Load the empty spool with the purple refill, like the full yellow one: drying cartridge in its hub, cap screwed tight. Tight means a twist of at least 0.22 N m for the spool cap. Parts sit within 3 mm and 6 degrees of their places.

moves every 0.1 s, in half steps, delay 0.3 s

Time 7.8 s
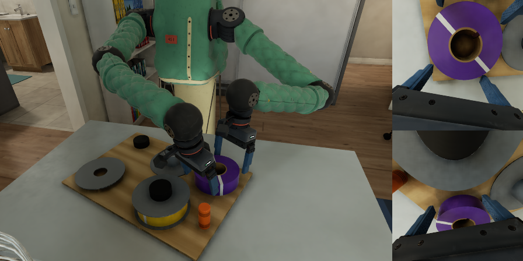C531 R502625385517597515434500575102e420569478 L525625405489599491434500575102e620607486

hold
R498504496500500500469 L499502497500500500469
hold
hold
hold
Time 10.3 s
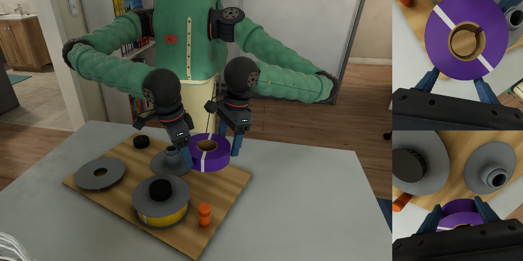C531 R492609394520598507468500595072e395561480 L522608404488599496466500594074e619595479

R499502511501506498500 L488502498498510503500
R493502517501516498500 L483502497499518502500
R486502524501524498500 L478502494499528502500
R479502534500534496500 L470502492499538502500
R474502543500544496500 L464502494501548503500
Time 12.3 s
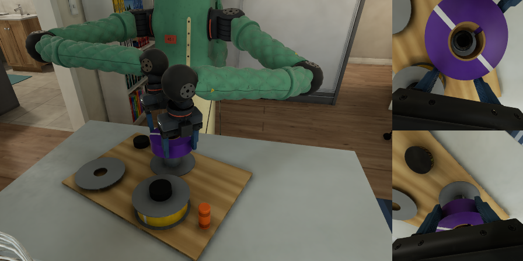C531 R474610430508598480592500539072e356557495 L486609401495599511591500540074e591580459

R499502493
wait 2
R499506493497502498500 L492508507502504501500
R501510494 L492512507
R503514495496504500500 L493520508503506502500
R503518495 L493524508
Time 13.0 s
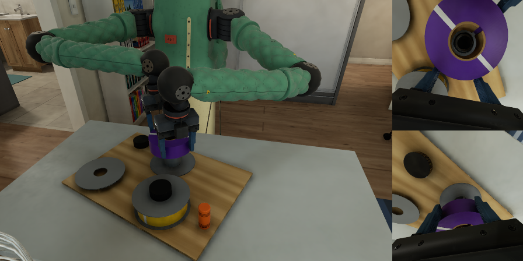C531 R473610431508598480593500537072e356557495 L485610401495599512593500538074e590580459

R503520495498504499500 L493526508504506500500
R501520494 L493524508
R499516493 L493520508
R499516493 L494520506
R500518491 L493522505
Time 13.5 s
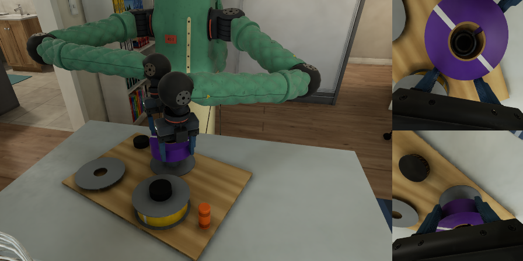C531 R474614431507598480594500534072e357559495 L485614401495599512594500535074e590582460

R500524491 L494526506
R499530490 L494532506
R498534492 L494538506
R498534492 L493536505
R499528493 L493530505
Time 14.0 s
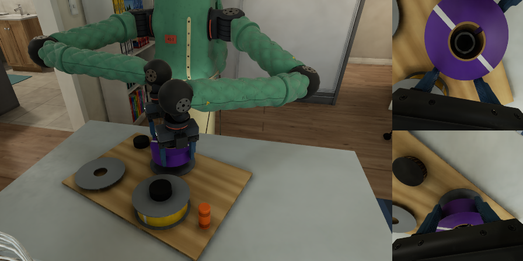C531 R474619431507598480594500534072e357563495 L485619401495599512594500535074e591585460

R499518493 L494520506
R499510493 L494514506
hold
hold
R498504496497500501530 L496506500502502501528
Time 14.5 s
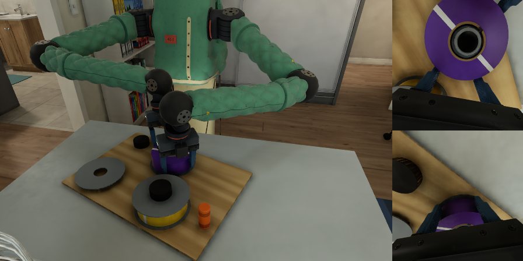C531 R474626431507598480594500534072e357566495 L485626401495599512594500535074e590588461

R496502502 L498506496
R496502502498500499500 L498506495
hold
hold
hold
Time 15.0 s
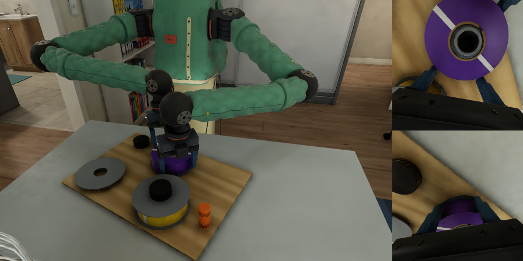C531 R474626432507598479594501534090e356566495 L485626401495599512594500534102e590588461

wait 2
R498494499 L497494498
R497482498 L497482498
R490464497500498500500 L492462498500498500500e509472496
R482450495500494500500 L489450496501494498500e504466493
R466444490502488501500 L478444494501488498500
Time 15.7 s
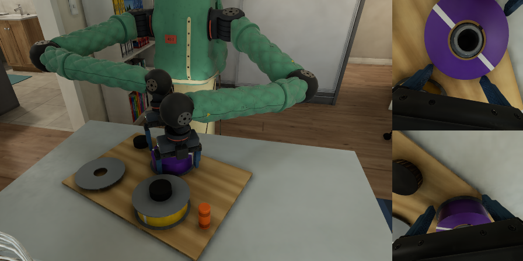C531 R474625432507597479594500534102e356565495 L485625401495599513594500534102e590587461

R449450485502484501500 L468450491500484500500
R429468478503478502500e454464529 L456468489498478499500
R414484474503472502500 L445486487498472499500
R397496467504464500500 L432498487498466499500
R381504463505460503500 L424500484498458499500
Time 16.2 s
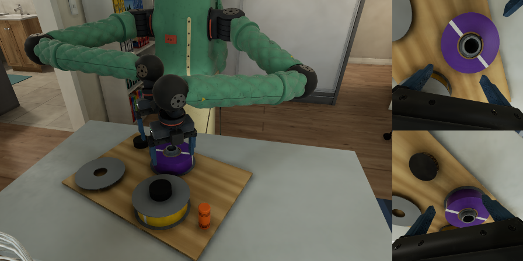C531 R466612430509598480590501543102e349558499 L480612400494599512590500543102e585581457

R371504457505456503500 L413502487498454496500
R372504455504454505500 L412504489498454496500
R380504455504456505500 L416506489497458498500e442494488
R395510459502462504500 L424510492498462499500e450492490
R415522463502468504500 L437522494498468499500
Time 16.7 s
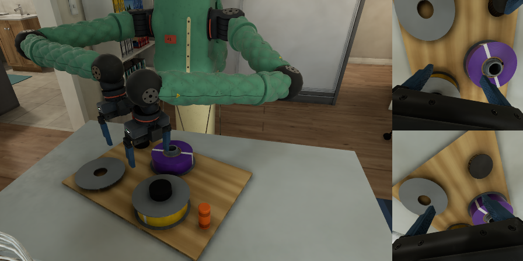C531 R437610420512599488570500571102e336558509 L461610396493599508570499572102e568582453

R430536470502474504500 L447536496498476499500
R449542476501480503500 L462542494500482500500
R464542482501488503500 L474542497500486500500
R481536489501494503500 L486536497
R491526492499496502500 L492528498500496500500
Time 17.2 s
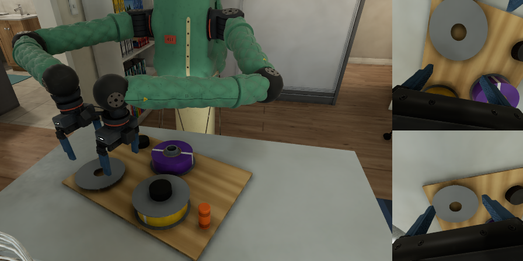C531 R413615411512599494545500589102e332561513 L444615395492600504545500589102e554584451

R498514496
R501506498
L501504498
hold
hold
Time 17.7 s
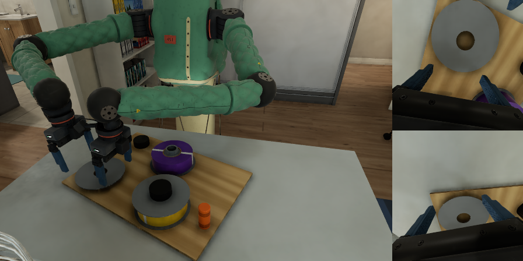C531 R408621409511599495540500591102e332563513 L440621395492600504540500592102e552586452

hold
R502504497 L502504497
hold
R504504498 L502504497
hold
hold
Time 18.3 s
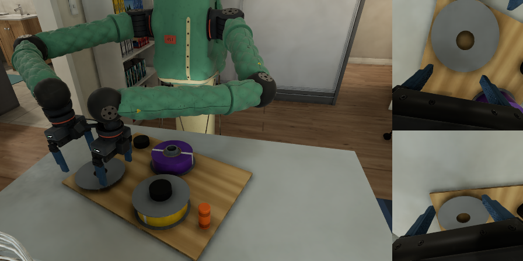C531 R409621409511599495541500591102e332563513 L441621395492600504540500591102e553586452

hold
R499508497 L501508498
R499514497 L503514499
R501524498 L501524498
R501530498e494500506 L501530498
R501534498e494500506 L499534497
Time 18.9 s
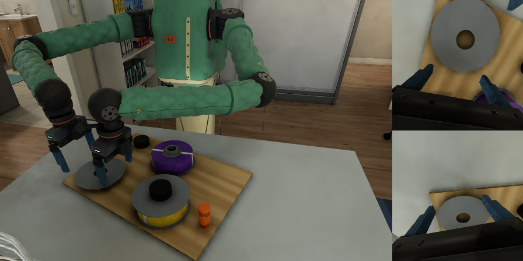C531 R409622409511599495541500591102e332563513 L441622395492600504540500591102e553587452

R499532497e491498508 L499532497
R501530498e491502508 L500530500
R500518496 L501518498
L499508497
hold
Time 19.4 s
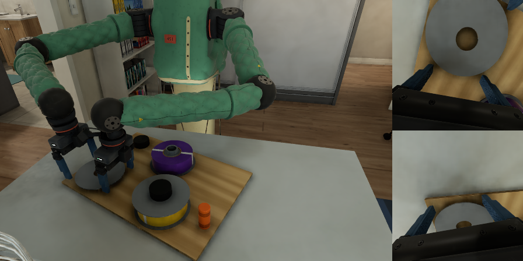C531 R409630409511599495541500591102e333566513 L441630395492600504540500591102e553591453

hold
R501504498500500500470 L502502497500500500470
hold
hold
L499504497
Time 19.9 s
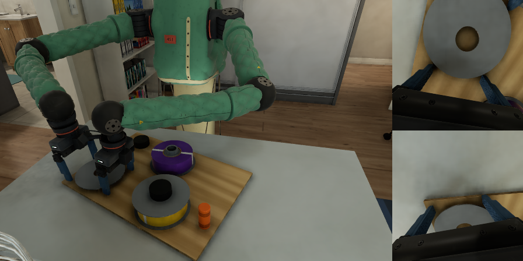C531 R409630409511599495541500591098e333566513 L441630395492600504540500591102e553591453

hold
hold
R506496497 L497498501
R508486498 L499488502
R519468499 L510470503
R530456503 L522456506
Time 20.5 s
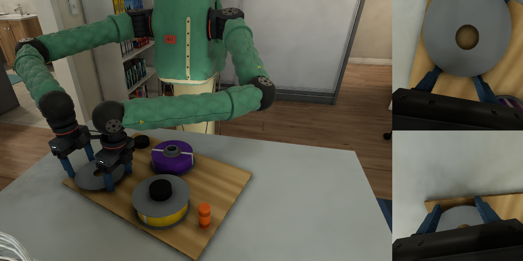C531 R408630409511599495541500591073e332566513 L441630395493600504540500592073e553590453

R545444505 L536446509
R552442509 L544444511e556468499
R553452507 L544452511
R551466508 L541464509
R538484506 L530484508
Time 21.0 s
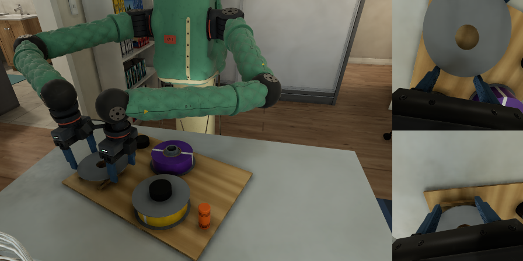C531 R414619411510599495541501591073e334560511 L448619396493600503540500592073e561586453

R525494500 L516496504
R514502499 L505502503
hold
hold
hold
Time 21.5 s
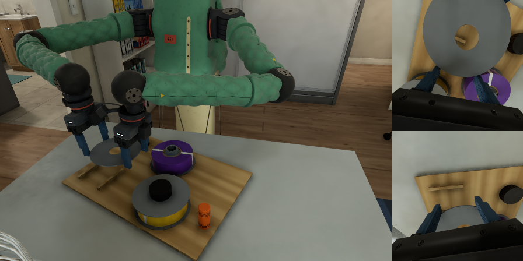C531 R423613413510599495541501591073e336558509 L456612398492600503540500592073e568583453

R510502499 L500504500
R516502500 L508506502
R529504502 L519506506
R541504505 L532504509
R555504508 L546504512
R569504512 L558504515
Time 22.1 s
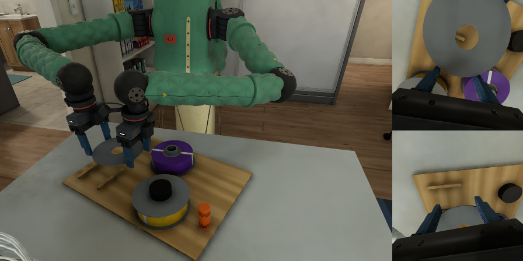C531 R425613414510599495541500591073e337558508 L458612399493600504540500592073e571584454

R581506516 L572506520
R589506518 L579508522
R591510517 L580512520e591498533
R585512516 L576514520e587494533
R574514515e533492478 L565514519e576494532
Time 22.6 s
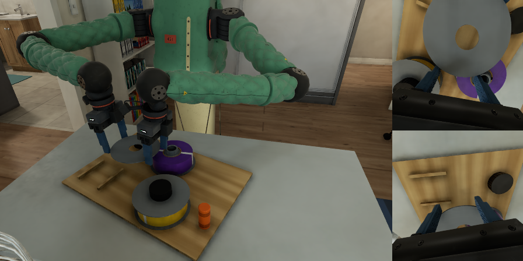C531 R441613418510599495541501591073e344559503 L474613403492600503540500592073e587585459

R560514511 L551514515
R544512507 L535512511
R532510504 L523512508
R520508502 L510508506
R512506500 L502506504
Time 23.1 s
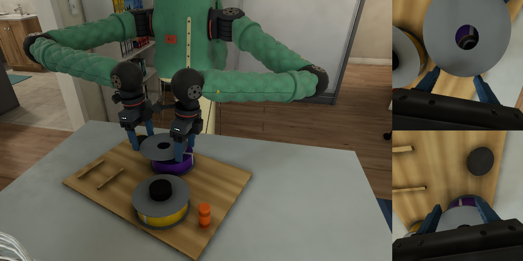C531 R460615422510599495541501591073e353559497 L493615408492600503540500592073e603585466

hold
hold
hold
L493504501
R504504498 L493506501
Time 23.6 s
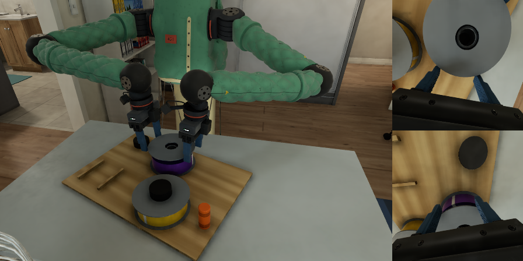C531 R463616423510599495541500591073e355560496 L496616409492600503540500592073e605585468

R503508499 L494508503
R503510499 L494510503
R503510499 L492510502
R502510497 L493512501
R502512497 L493514501
R502516497 L493516501
R504518498 L492516502
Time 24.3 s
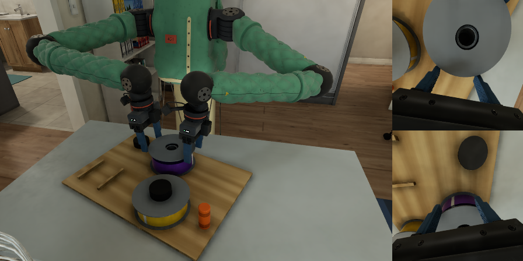C531 R463618423510599495541500591073e354561496 L496618409492600503540500592073e605586468

R504516498 L493516501
R504514498 L493516501
R502510497 L493512501
hold
R502504497
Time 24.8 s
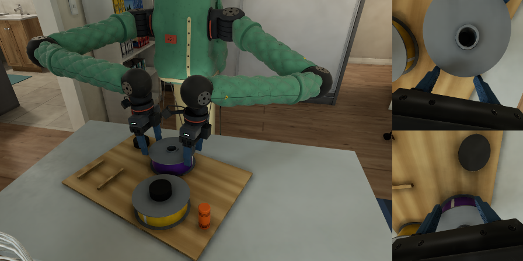C531 R463621423510599495541500591073e355562496 L496621409493600503540500592073e605587468

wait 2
R497504501501500498529 L498504499502502501529
R492504502 L502504497
L502504497
hold
L499504497
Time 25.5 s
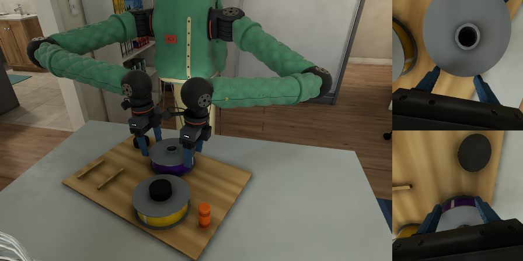C531 R463622424511599495541500591072e354563496 L497621409492600504541500591074e606588468

L499504497
hold
hold
hold
hold
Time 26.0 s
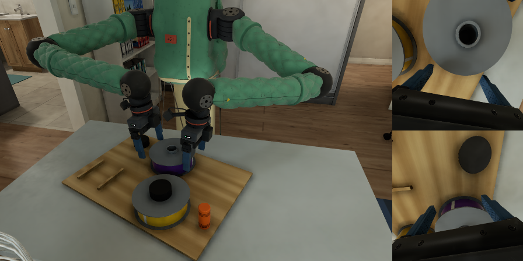C531 R462622424511599495541500591102e354563497 L497622409492600504541499591102e606588469

hold
R496502500 L496502500
hold
R496504500
L497502498
hold
R499502497
R498494499 L498498499
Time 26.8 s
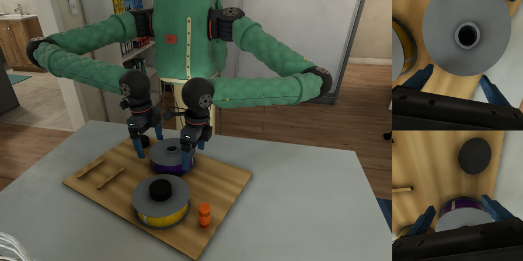C531 R462622424511599495541500591102e353563497 L497621409492600504541500591102e606588468

R497484501500496500500 L498492496
R495474502500488500500 L498482492498498499500
R494468503500478500500 L499474486
R492470509499468502500 L500468479500498500500
R490476513501456503500 L501468473500496500500
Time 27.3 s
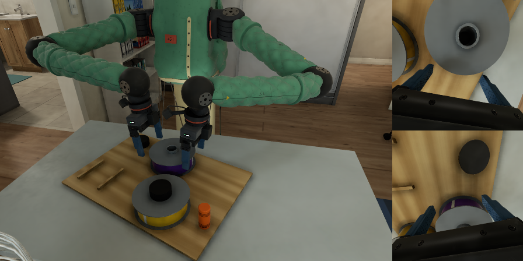C531 R462618424511599496537500593102e353561497 L497619408492600504540500591102e605587468

R487486515501442503500 L503470463499494497500
R483496518501432503500 L503478454499494497500
R480504523500422504500 L503488446499494497500
R481504526500414504478 L504496440499492497460e490478490
R481504526500408504500 L505500430499490497460
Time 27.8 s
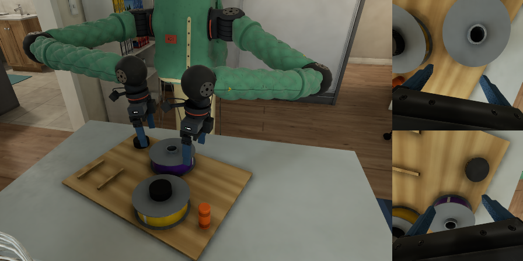C531 R459612428510600500493501600102e351558498 L498611400493600503537500593102e602583465

R479504525500408504500e485482510 L507502423498490496460
R479504525498408503500e481480512 L507504419498488496464
R478502527496406502500e478478515 L507502414498488496500
R479506525496408502500 L507506419498490495500
R480502523496410502500 L505502422498490495500
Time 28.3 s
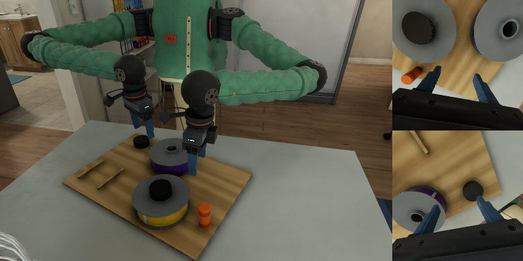C531 R454612435504600504422500563080e347556500 L500609382495600502528500596062e594578460

R482502520497418501500 L503502433498490496500
R483506518497428501500 L506504441498492496500
R487514515497438501500 L504502447498492496500
R490524513498450499500 L502502455498494499500
R491530508498462499500 L500504463498496499500e497482498
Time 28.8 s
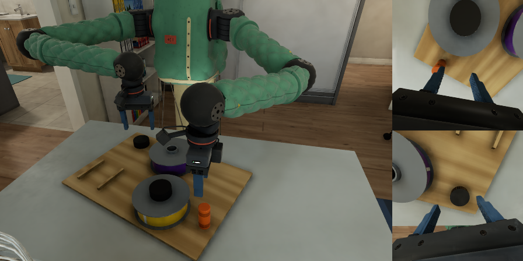C531 R449613442500600501400500490080e342556504 L502610364499600501520499598055e582576455

R493532505498472499500 L502506471499496497500
R495528504500484500500 L499504481
R497522501500494500500 L498504487
R498512499500498500500
hold
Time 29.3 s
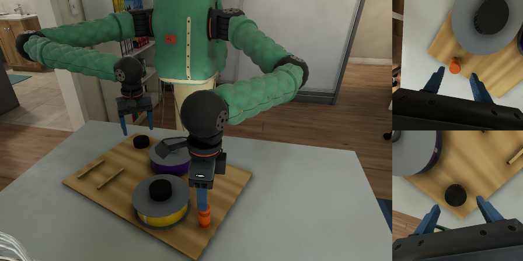C531 R448619444500600500409500459080e340559506 L503610356500600501516499599055e576573453

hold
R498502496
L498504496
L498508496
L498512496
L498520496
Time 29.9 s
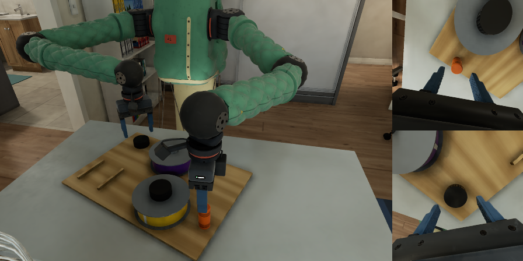C531 R448620444500600500409499458080e340559506 L503610355500600500516500599055e575573453

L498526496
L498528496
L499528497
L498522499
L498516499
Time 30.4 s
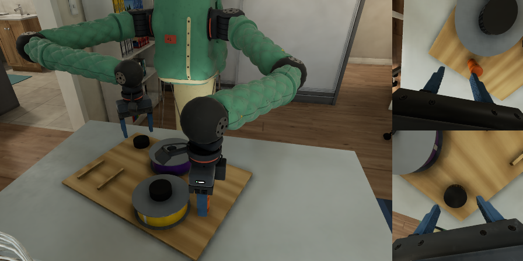C531 R448620444500600500409499458080e340559506 L503613354500600500516500599055e575575453

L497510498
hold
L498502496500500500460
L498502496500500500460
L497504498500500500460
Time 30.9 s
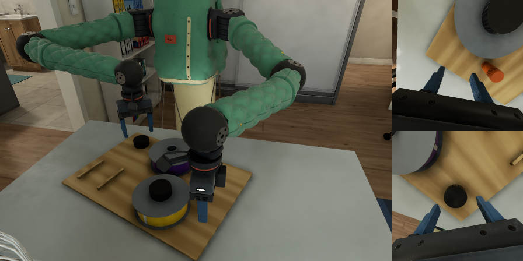C531 R448620444500600500409499458080e340559506 L503617355500600500516500599055e575577454

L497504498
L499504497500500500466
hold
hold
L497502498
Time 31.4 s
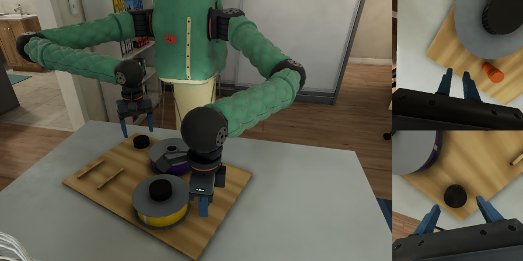C531 R448620444500600500409499458080e340559506 L503617354500600500516500599015e575577454

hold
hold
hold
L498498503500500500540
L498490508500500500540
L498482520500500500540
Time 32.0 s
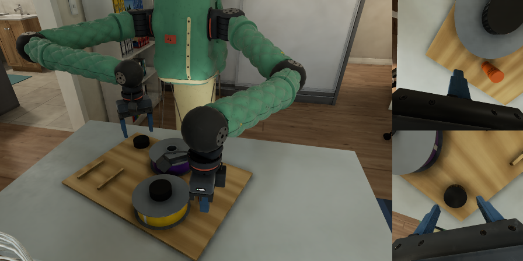C531 R448620444500600500409499458080e340559506 L503617354500600500516500599000e575577454

L497476530500500500538
L496476539
L499480543
L498490545
L498498545e550498517
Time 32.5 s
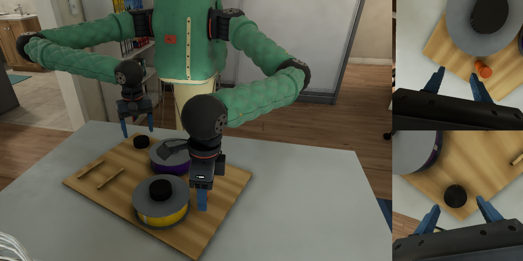C531 R448620444500600500409499458080e340559506 L503611361500600499516501599055e581576455

L497504542e545494514
L496504535e537496512
L498504524
L497504514
L497504505
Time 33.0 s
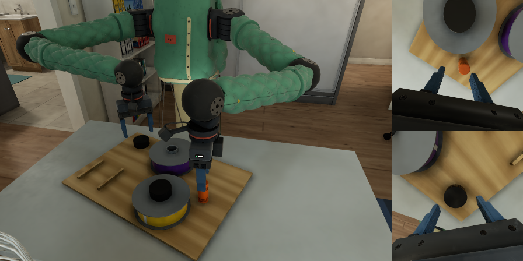C531 R448620444500600500409499458080e340559506 L503610372500600499516501599055e589577458

hold
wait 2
L498506499
L498512499
L499520497
L499526497
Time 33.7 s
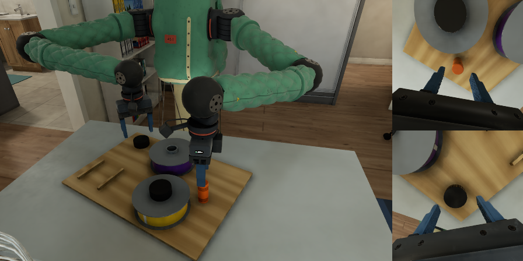C531 R448620444500600500409499458080e340559506 L503610375500600500516500599055e591577459

L498528499
L498526499
L497522498
L498516496
hold
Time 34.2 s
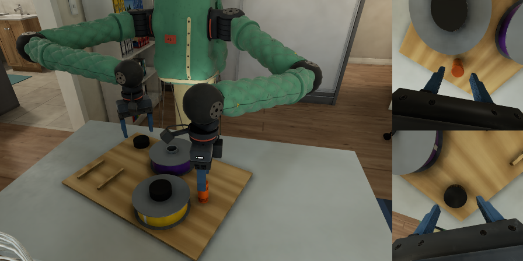C531 R448620444500600500409499458080e340559506 L503615375500600500516500599055e591580459

hold
L498504499500500500460
L498504499501500498460
L498504499501500498460
L497502498500500500460
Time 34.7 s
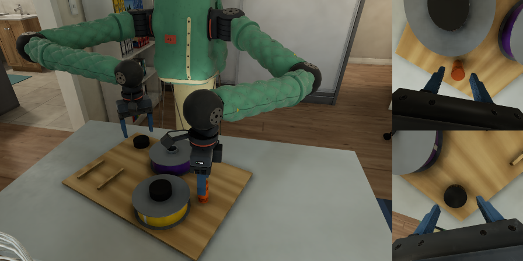C531 R448620444500600500409499458080e340559506 L503617375500600500516500599055e591581460

hold
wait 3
L493494505500498500500
L487482515500496500500
L480462532500494500500
L474446543501492498500
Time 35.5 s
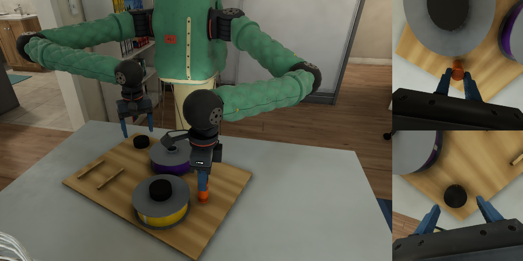C531 R448620444500600500409499458080e340559506 L503617375500600500516500599027e591581460

L470438550501492498500
L469442547502492501500e515474502
L477456537502492501500e521458500
L484474523e521452500
L491490508e517470503
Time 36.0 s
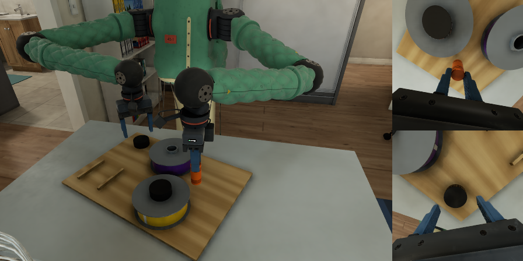C531 R448620444500600500409499458080e340559506 L497604385500600499509501600027e592577459

L495498502e514484503
hold
hold
L494502503500498500500
L490504510
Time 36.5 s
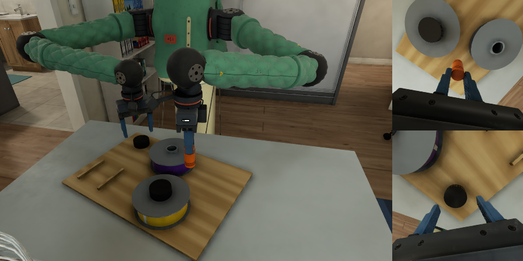C531 R448620444500600500409499458080e340560506 L495599390500600500507500600027e594571459

L484504521500496500500
L481502530500494500500
L474502543500492500500
L468504553501490498500
L462504559501488498500e510490503
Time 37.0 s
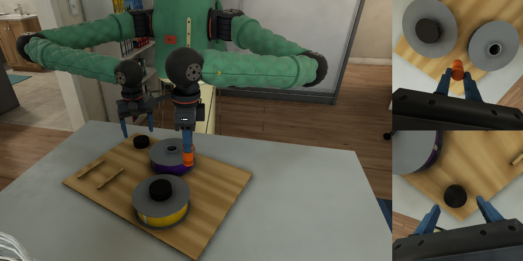C531 R448620444500600500409499458080e340560506 L493599393500600500504500600027e594572459

L462504559502488501500e517468503
L467504555502490501500e511474501
L470508550502490501500e508490502
L476510539
L483512527500496500500
